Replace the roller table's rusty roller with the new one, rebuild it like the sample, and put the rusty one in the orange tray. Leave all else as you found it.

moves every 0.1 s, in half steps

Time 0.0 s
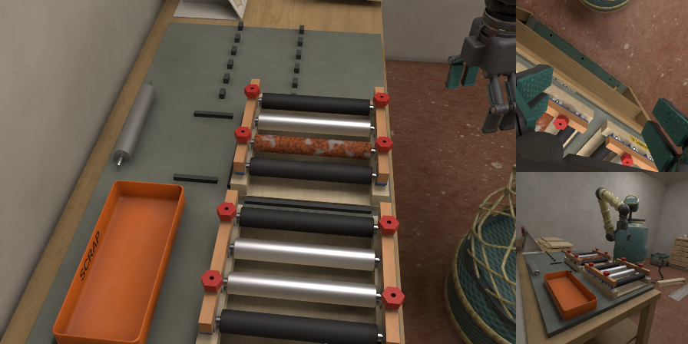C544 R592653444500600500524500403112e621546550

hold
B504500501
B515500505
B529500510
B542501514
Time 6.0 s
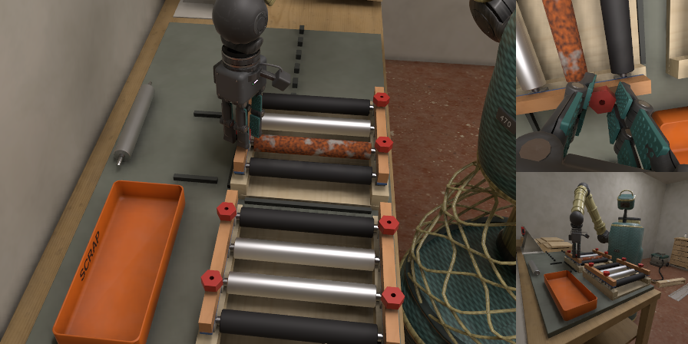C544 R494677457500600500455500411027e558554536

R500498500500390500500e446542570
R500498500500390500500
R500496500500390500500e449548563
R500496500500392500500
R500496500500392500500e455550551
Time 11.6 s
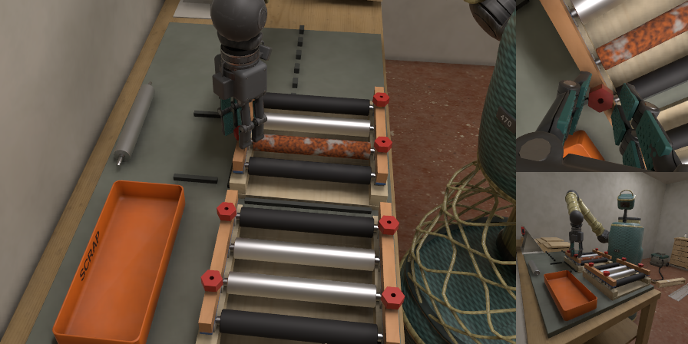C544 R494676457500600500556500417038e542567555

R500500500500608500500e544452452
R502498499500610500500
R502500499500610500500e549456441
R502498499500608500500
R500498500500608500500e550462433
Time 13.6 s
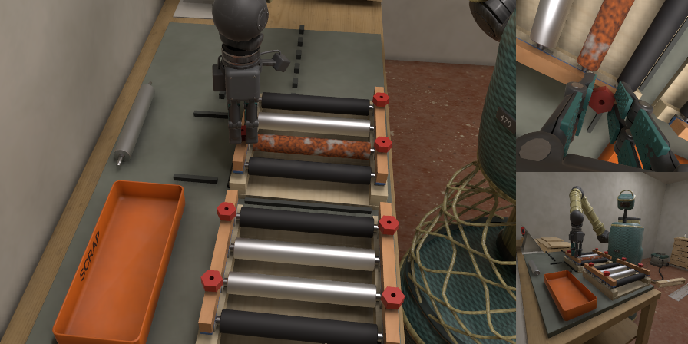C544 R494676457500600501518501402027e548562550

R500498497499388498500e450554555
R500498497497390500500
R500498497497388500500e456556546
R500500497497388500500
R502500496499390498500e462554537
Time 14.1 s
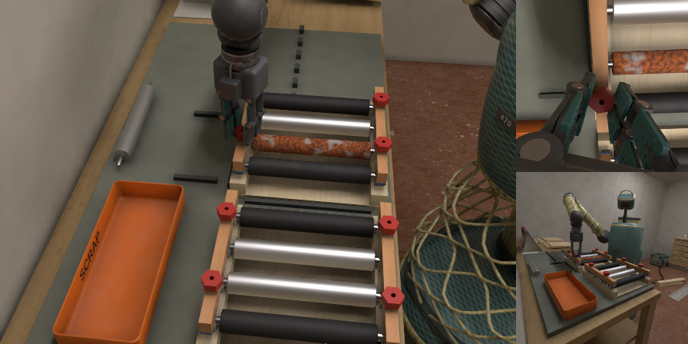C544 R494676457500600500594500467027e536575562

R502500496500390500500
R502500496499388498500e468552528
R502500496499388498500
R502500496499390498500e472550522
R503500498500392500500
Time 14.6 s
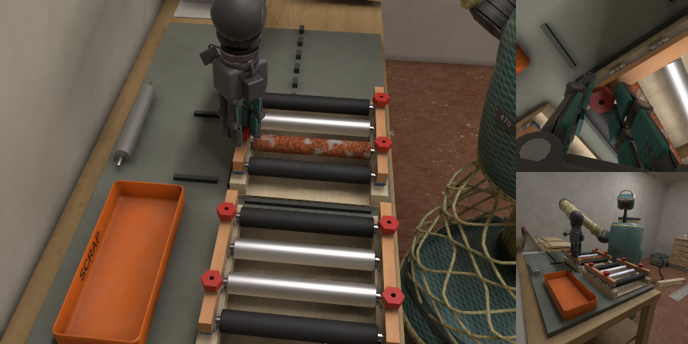C544 R494676457500600501576500564027e528588568

R503500498500394500500e478542518
R505500497500394500500
R504500499499394498500e480540514
R504500499500394500500
R504500499500394500500e483538510
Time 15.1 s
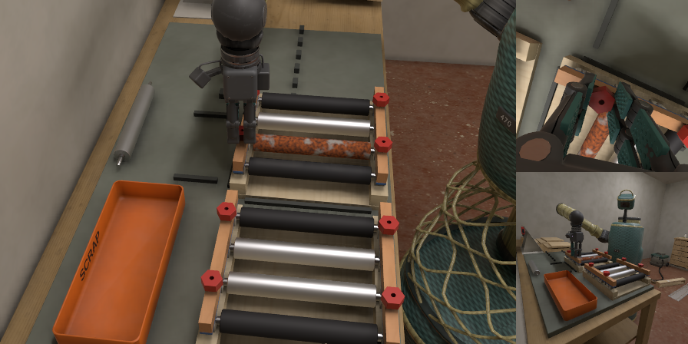C544 R494676457499600500487500599027e523598572

R504500499502394499500
R504500499502394499500e486534508
R506500501502410499500
R504500502502452499500
R504500502502486499500
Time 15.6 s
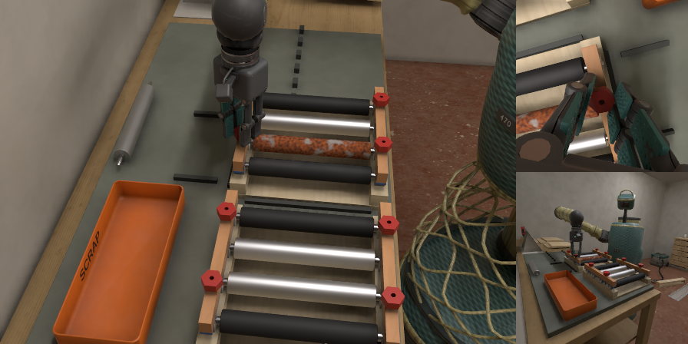C544 R494676456499600500420500560027e520605574

hold
hold
R500500500500500500500
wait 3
R503500500500508500511
R504500502502518499500
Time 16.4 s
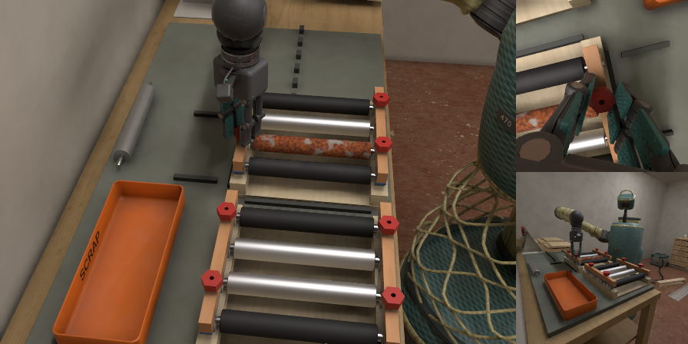C544 R494676456499600500421500561027e520605574

R504500502502534499500
R504500502500552500500e506488498
R504500502500576500500
R502500499499594498500e511472492
R500500497499602498500
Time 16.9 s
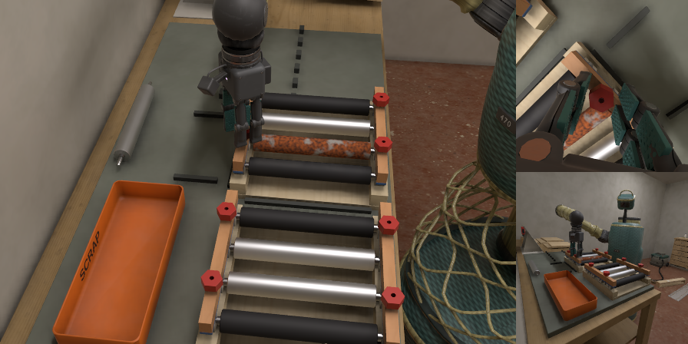C544 R494676457500600500467500594038e523600573

R502500499500604500500e514468488
R500498500502606499500
R500498500500606500500e518464487
R502500499500606500500
R502500499499608498500e521462485
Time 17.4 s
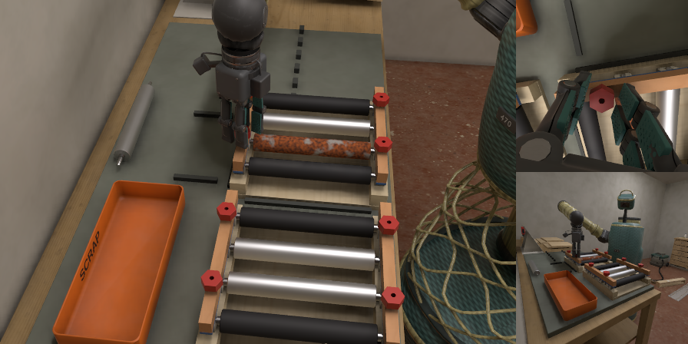C544 R494676457500600500562500579038e527590569

R499498498500608500500
R500500500500608500500e522460479
R502498499500610500500
R502500499500610500500e529456475
R500500500500610500500
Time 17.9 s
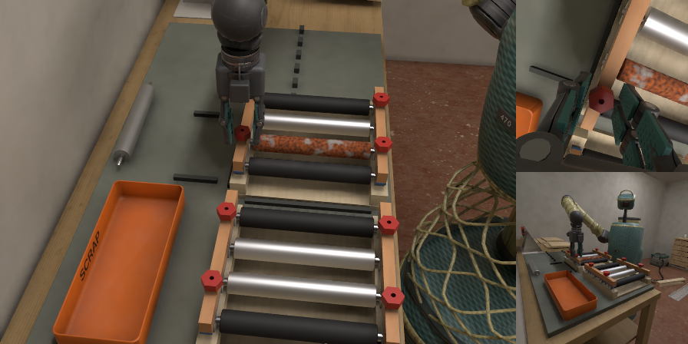C544 R494676457500600500599500486038e534578563

R500500500500610500500e531454468
R500498500500610500500
R502500499500608500500
R500500497500608500500e539454455
R500498497500610500500
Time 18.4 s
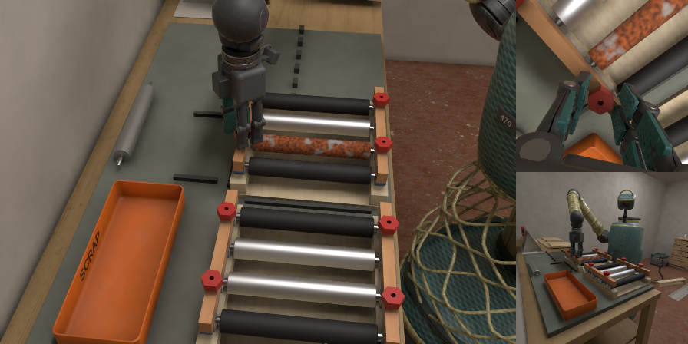C544 R494676457500600500538500408038e544565553

R500500500499610498500
R502498499500608500500e548456444
R502498499500610500500
R500500500500610500500e550462433
R500500500500600500500
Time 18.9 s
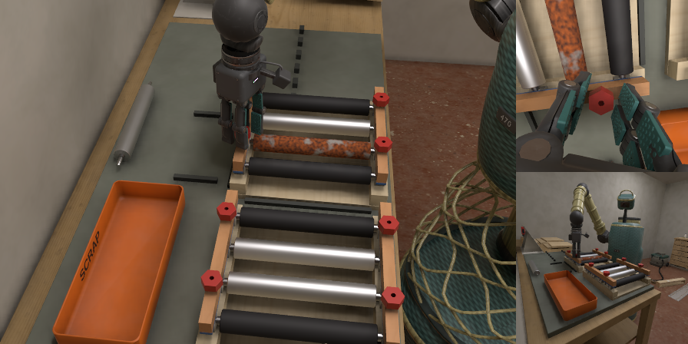C544 R494676457500600500439500421038e558553536

R500500500500586500500
R500500500500560500500
R500500500500534500485e512494479
R500500500500512500500
R500500500500494500500
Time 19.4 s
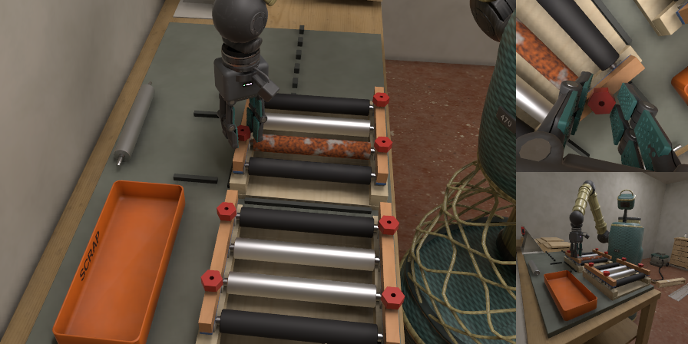C544 R494676457500600500409500459029e565549527

R502500499500476500500
R500498500500460500500
R500498500500434500495e467520548
R499498498500408500500
R499498498500394500500e444538574
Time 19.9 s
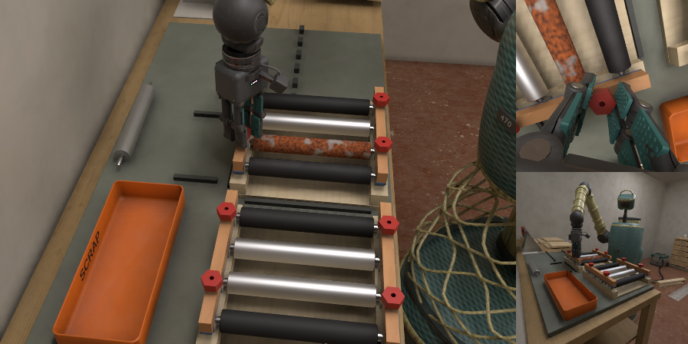C544 R494676457500600500440500420027e558553536

R499498498500390500500
R499498498499388498500
R498498497499388498500e446550565
R498498497498390501500
R499498496497388500500e453554555
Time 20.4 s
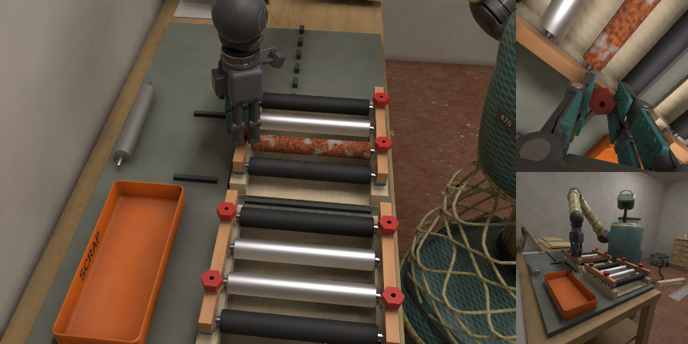C544 R494676457500600501538501408027e544565552

R499498496497388500500
R499498496497390500500e458556544
R499498496497390500500
R502498496497388500500e462554537
R502498496498388501500
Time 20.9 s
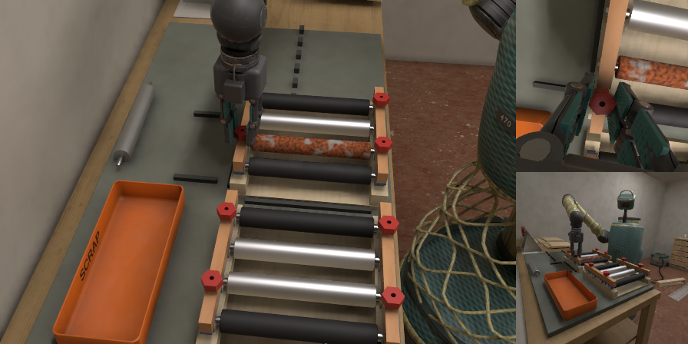C544 R494677457500600501599500487027e534579563

R502498496500388500500e468552528
R502498496500388500500
R503498498499390498500
R503498498499390498500e475546520
R504498499500392500500
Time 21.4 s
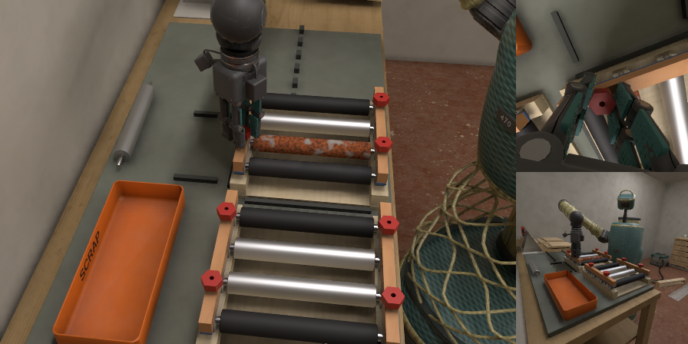C544 R493677457500600501562500579027e527591569

R504500499500394500500e480540517
R504500499500396500500
R503500500500396500500e482538513
R504500502502394499500
R504500502502394499500e485536510
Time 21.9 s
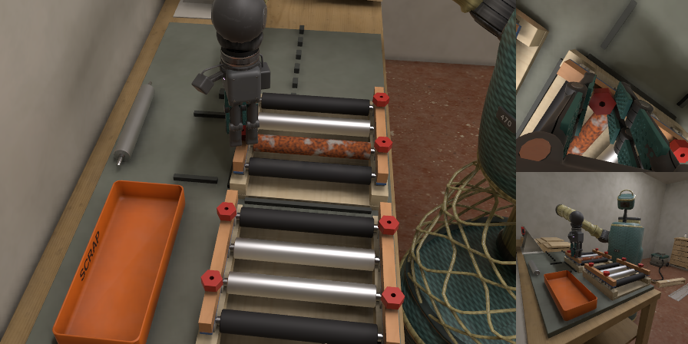C544 R494677456500600500468500595027e522600572

R502500503502394499500
R502500503500410500500
R502500503501452502500e493516505
hold
R501500504502498499500
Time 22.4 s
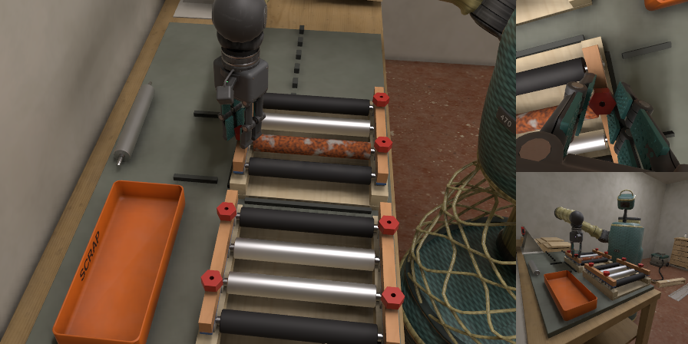C544 R494677456500600499419500559027e520606574

hold
hold
R500500500500500500500
hold
hold
hold
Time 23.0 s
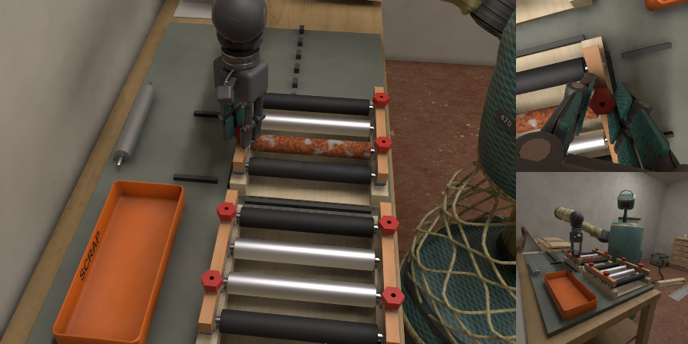C544 R494677456500600499419500559027e520606574

R500500500
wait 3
R501500502500508500511
R500500503502518499500
R501498502502534499500
R502498499500552500500e506486498
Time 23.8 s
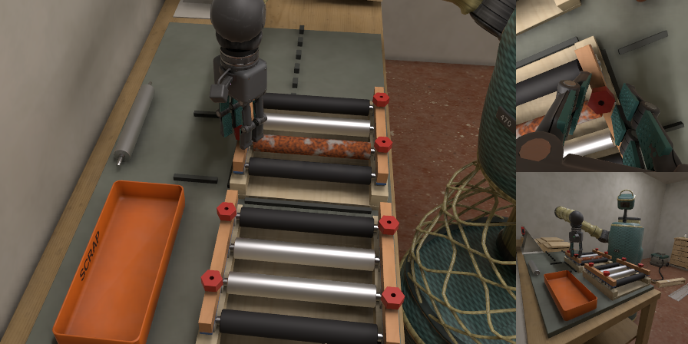C544 R494676457500600500432500573038e520605573

R502500499500576500500
R500500500500594500500e513472494
R502498499500602500500
R502498499500604500500e513468491
R500498500500604500500
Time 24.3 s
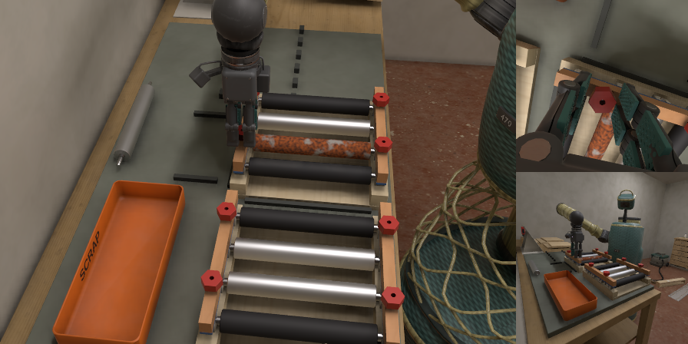C544 R494676457500600500516500599038e524597571

R500500500500604500500e516466488
R502498499500604500500
R502498499500604500500e520464486
R500498500500606500500
R500500500499608498500e523460481
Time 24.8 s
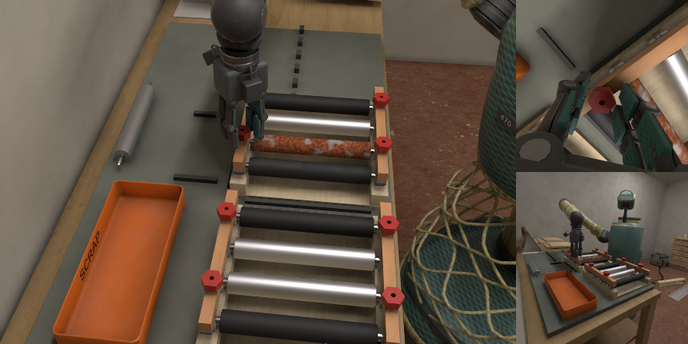C544 R494676457500600500592500540038e529587568

R502498499500610500500
R502498499500610500500e527456476
R502498499500608500500
R500500500500610500500e531454471
R502500499500610500500
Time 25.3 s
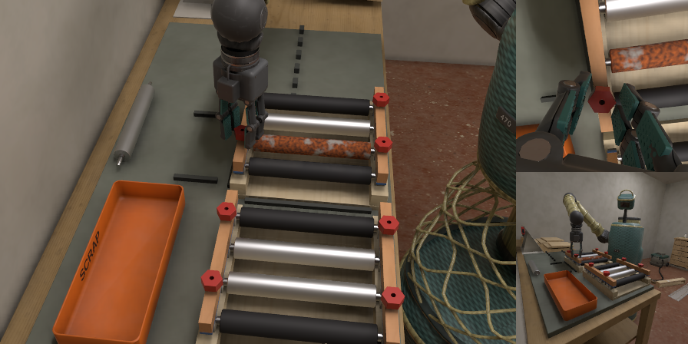C544 R494676457500600500580500440038e537574561

R502498499499610498500e537452462
R500498500499608498500
R500498500500608500500e543452453
R502498499502610499500
R502500499500610500500e547454442
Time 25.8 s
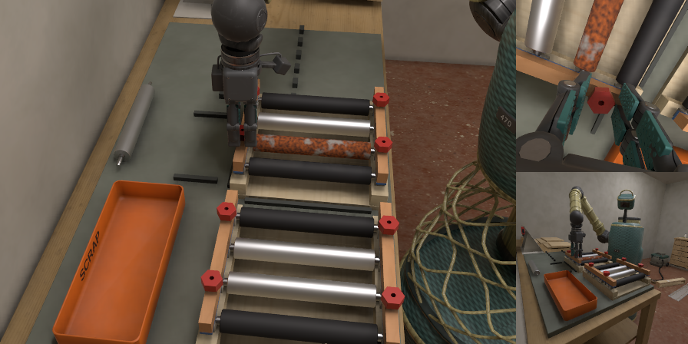C544 R494676456500600500489500401038e548561548

R500500500500608500500
R500498500500610500500e550460435
R502498499500602500500
R502500499500588500500
R500500500500564500500e530484456
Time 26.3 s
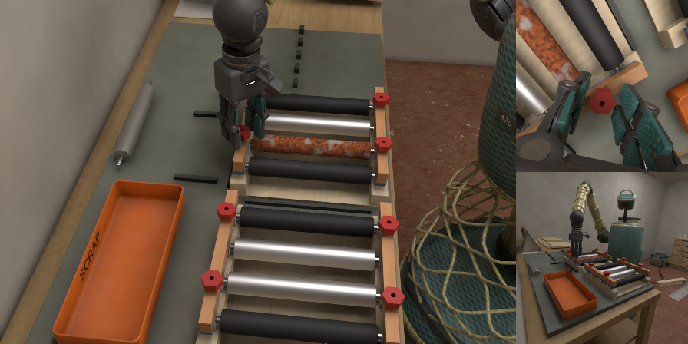C544 R494676456499600500414499449038e562551531

R500500500500536500485
hold
R500498500500496500500
R500498500500480500500
R499498498500462500500
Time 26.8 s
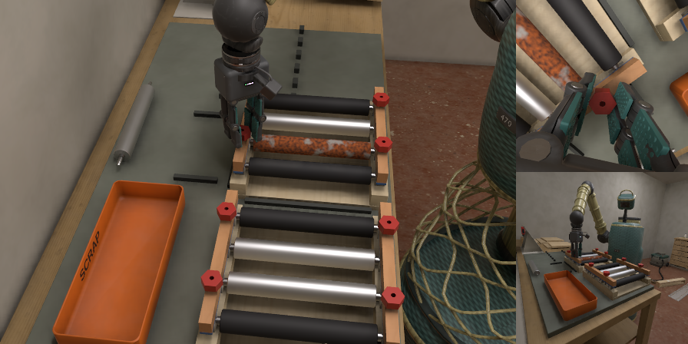C544 R494676457500600500414500449028e563550530

R499498498500436500494e467520543
R499498498500410500500
R499498498500394500500e445538571
R499498498500390500500
R498498497500388500500e447548567
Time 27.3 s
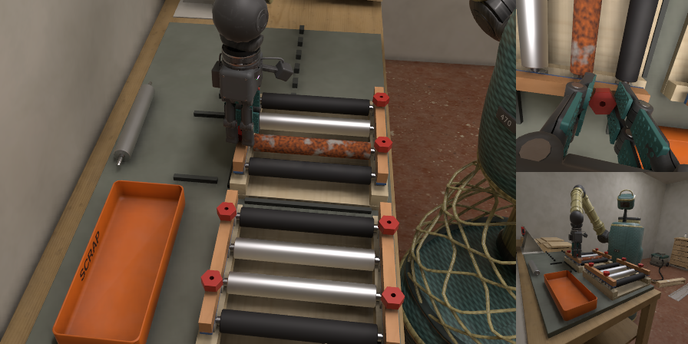C544 R494676457500600500485500401027e552558544

R499498496500388500500
R499498496500388500500e450552557
R499498496498388501500
R499498496497388500500
R499498496500388500500e460554541
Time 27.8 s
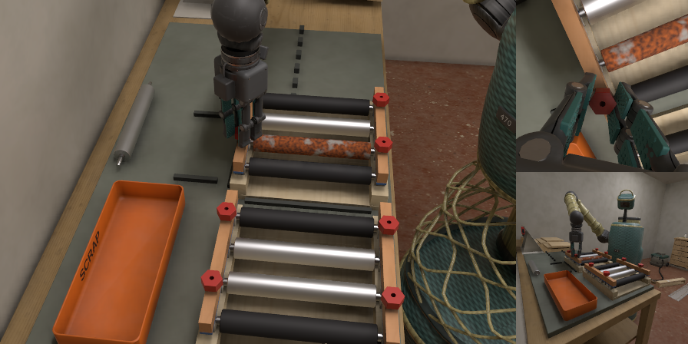C544 R494676457500600501578500437027e539571558

R501498494500388500500
R502498496497390500500e465554534
R502498496497390500500
R502498496499388498500e468550528
R503498498500388500500
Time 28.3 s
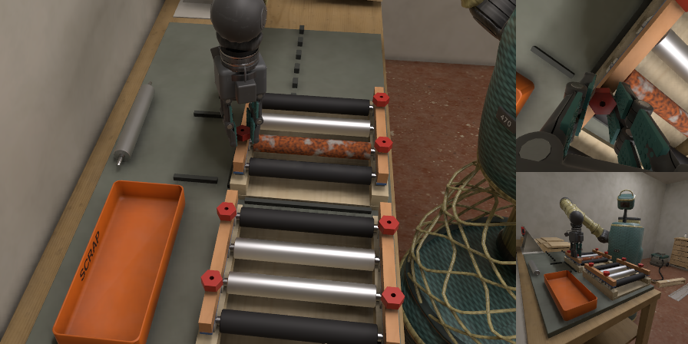C544 R494676457500600501593500535027e530584566

R503498498500388500500e473548521
R503498498500390500500
R503498498499392498500e480542517
R504498499500392500500
R504498499500394500500e480540514
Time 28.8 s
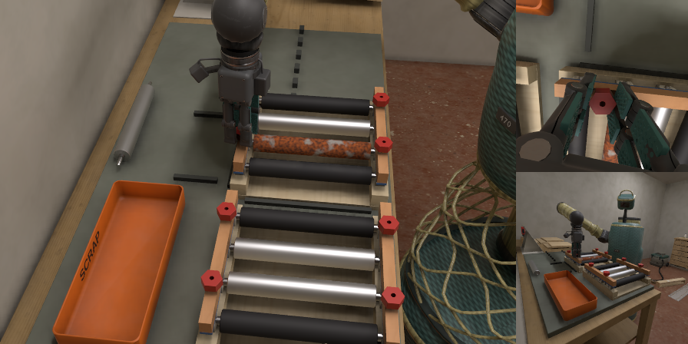C544 R494676456499600500519500598027e525595571

R503498500502394499500
R503498500500394500500e484534509
R503498500500394500500
R501498502502394499500e486534508
R501498502501408502500
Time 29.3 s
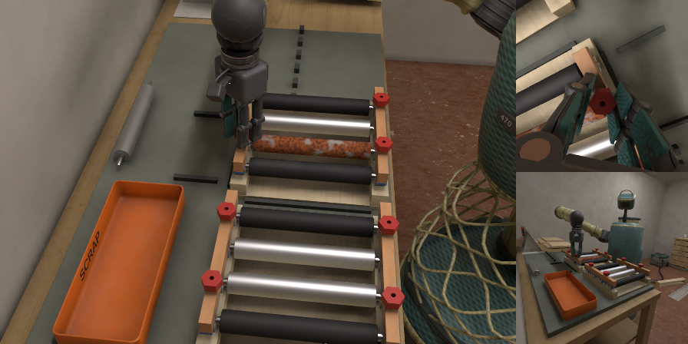C544 R494676456500600500429500570027e520605573

R501498502501448502500
R500498503500484500500
hold
hold
R500500500
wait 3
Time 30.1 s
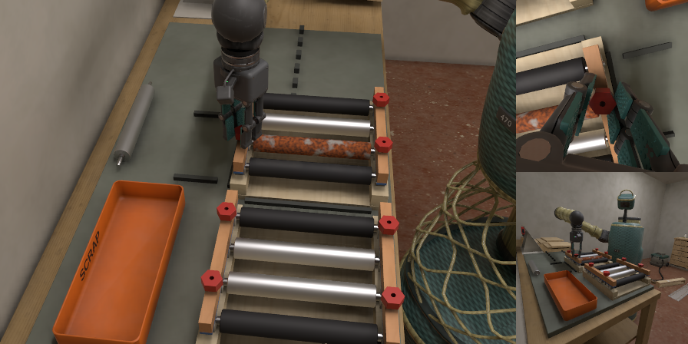C544 R494676456500600500419500559027e520606574

R500500503500508500510
R500498503501518502500
R500498503503534500500
R502498499500550500500
R502500499500574500500e508482497
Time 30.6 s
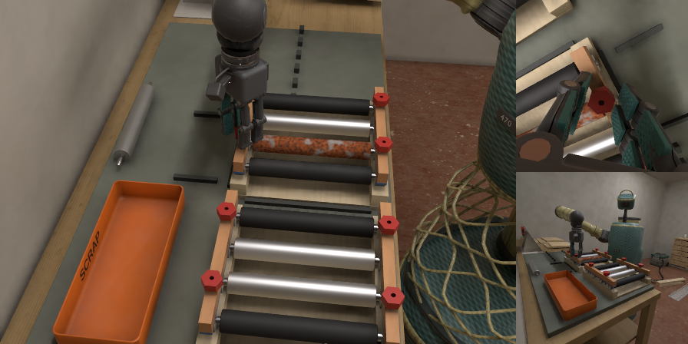C544 R494676456500600500442500582038e521603573

R502500499499594498500
R500500500499602498500e513470494
R502498499500604500500
R502498499500606500500e516466488
R500498500500606500500
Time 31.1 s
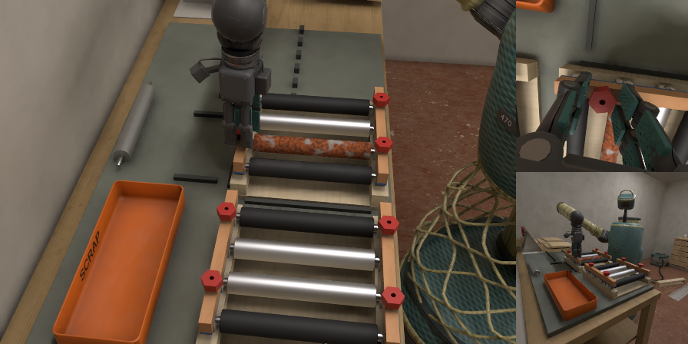C544 R494676456500600500536500593038e525595571

R500500500500604500500e516468488
R502498499500604500500
R500500500500606500500e521462485
R500498500500608500500
R502498499499608498500e525458480
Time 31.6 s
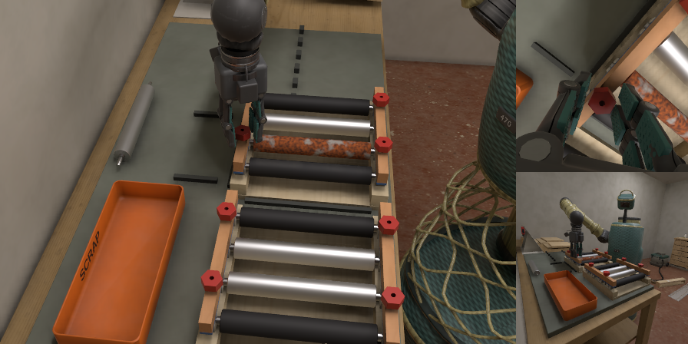C544 R494676457500600500598500519038e530585567

R502498499499610498500
R500498500500610500500e529454475
R500498500500608500500
R502498499500608500500e535452466
R502498499502610499500
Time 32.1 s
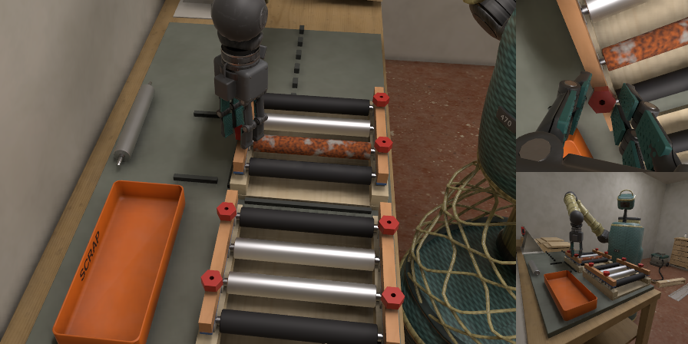C544 R494676456500600500566500425038e539572559

R502498499500610500500e540452457
R500498500500610500500
R501500502500610500500e543454450
R502500499500608500500
R502500499500608500500
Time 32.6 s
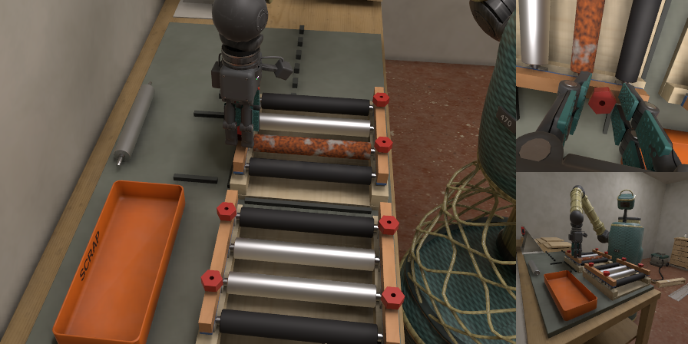C544 R494676457500600500469500405038e551559545

R500498500500610500500e551460434
R500498500500602500500
R500500500500588500500
R500498500500564500500e530482459
R502498499500536500462
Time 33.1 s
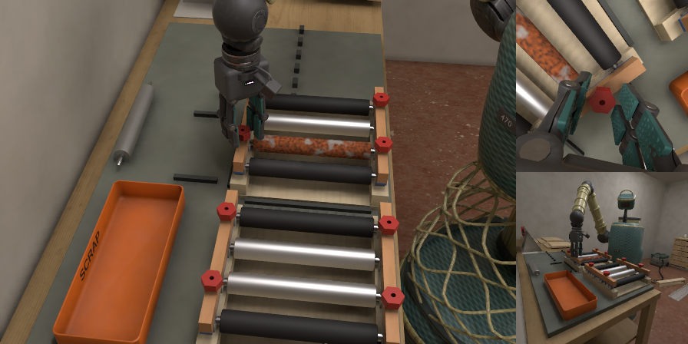C544 R494675456500600500410500456037e563550530

hold
R500502500500496500500
R502500499500478500500
R500500500500462500500
R500500500500438500500
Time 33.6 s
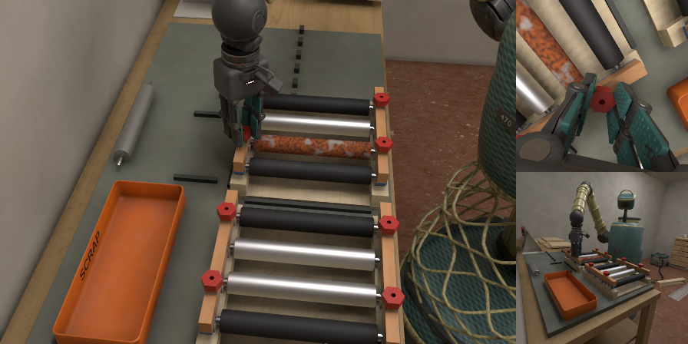C544 R494676457500600500420500440026e562551531

R502500499500412500500e453530562
R502500499500396500500
R502500499500392500500e446544570
R502500499500392500500
R502500499499392498500
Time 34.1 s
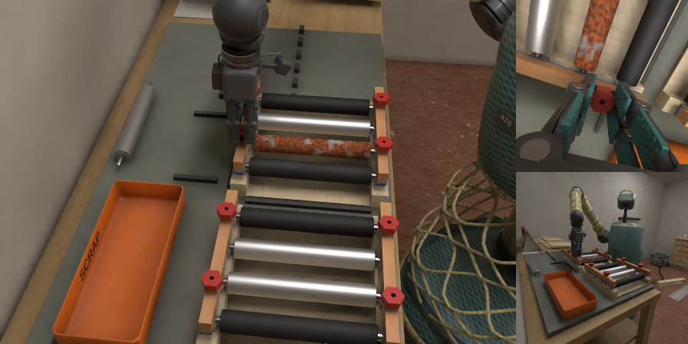C544 R494676457499600500505500400025e549560548

R502500499499392498500e450552555
R502500499500392500500
R502500499500392500500e455554544
R502500499500392500500
R502500499500394500500e463550534
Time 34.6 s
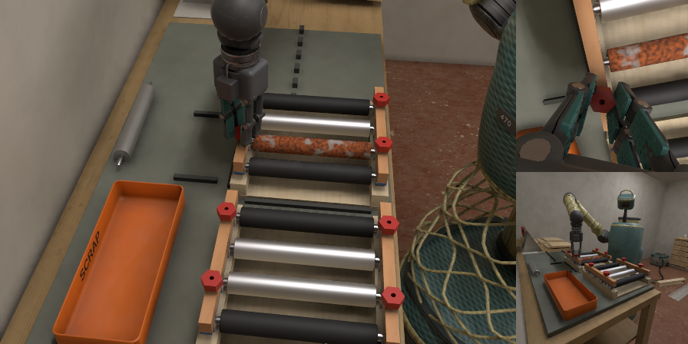C544 R494676456500600500588500452025e537574560

R502500499500392500500
R500500497500392500500e470548526
R500500497500392500500
R500500497500392500500e475546523
R502500499498392501500
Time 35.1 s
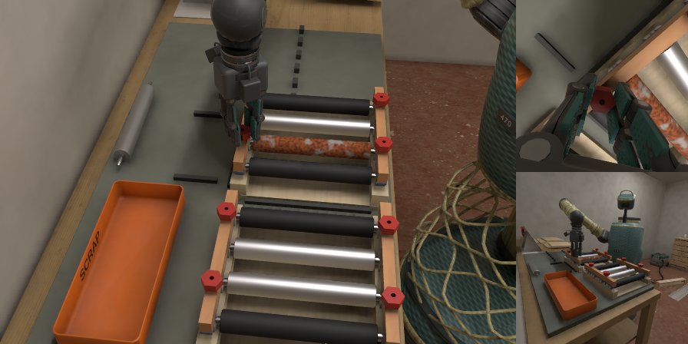C544 R494676456500600501586500551025e529586567

R502500499500392500500e477544519
R500500497500394500500
R500500497500392500500e479540515
R500500497500392500500
R500500497500394500500e484536512
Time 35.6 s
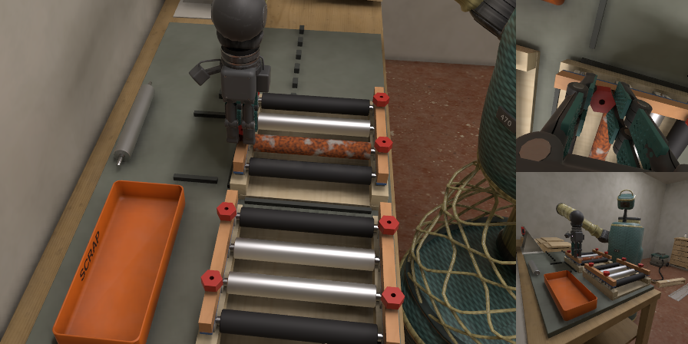C544 R494676456500600501502499600025e523597571

R500500497500396500500
R500502497500396500500e486532508
R500502497500398500500
R500500497500418500500e489526505
R500496497500458500500
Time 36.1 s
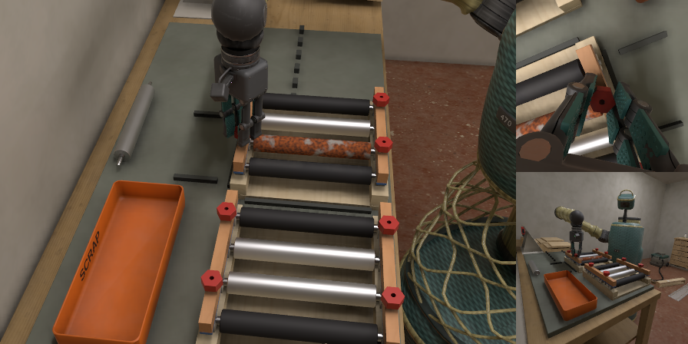C544 R494676456500600500426500567025e520605573

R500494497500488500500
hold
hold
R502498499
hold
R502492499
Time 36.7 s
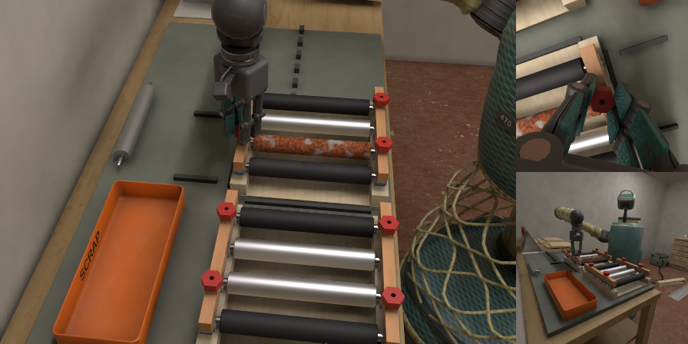C544 R494675456500600500425500566025e520605573

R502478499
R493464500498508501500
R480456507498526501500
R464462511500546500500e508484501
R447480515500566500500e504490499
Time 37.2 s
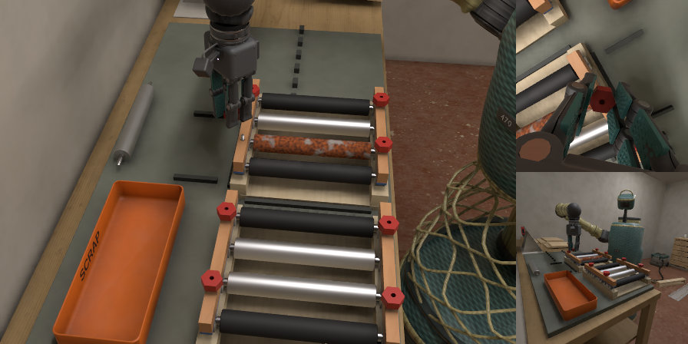C544 R488665458500600500444500583027e522601574

R437496518500578500500e505490497
R435500519500580500500e505488494
R435498519500580500500e503488490
R434498517500582500500e502488489
R435500519501582502500e501490487
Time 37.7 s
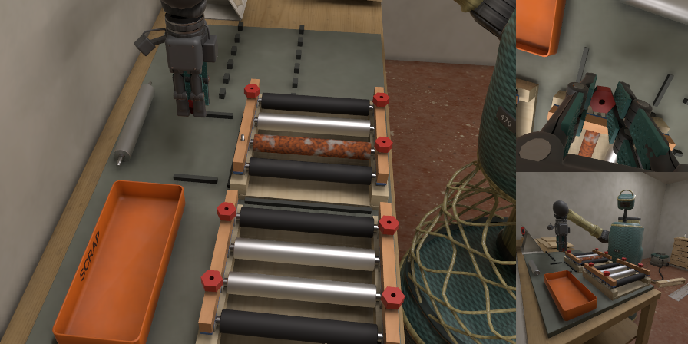C544 R470665463500600500518500598025e523599572

R435500519501582502500e502490486
R439504518500580503500e501492484
R449512514501580502500e500494483
R461528511500580500500
R479546505500580500500
